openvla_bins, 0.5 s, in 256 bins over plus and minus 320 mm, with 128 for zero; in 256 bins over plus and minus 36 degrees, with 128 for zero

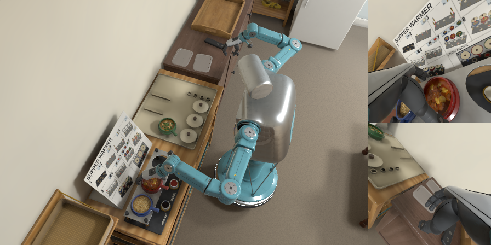R 301 -452 2019, -3 56 83, -98 -16 7, 37, tips 15 21 124, 24 73 125, 7 73 125. L -168 293 1553, -3 56 83, 99 -7 8, 96, tips 15 20 119, 21 -106 124, 4 -107 124. Base. Camera 1579, 3 -56 -82

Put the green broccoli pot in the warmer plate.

128 128 128 128 128 128 99 128 128 128 128 128 128 128 128 128 132 109 132 127 135 138 255 128 130 127 128 125 126 128 125 126 128 128 128
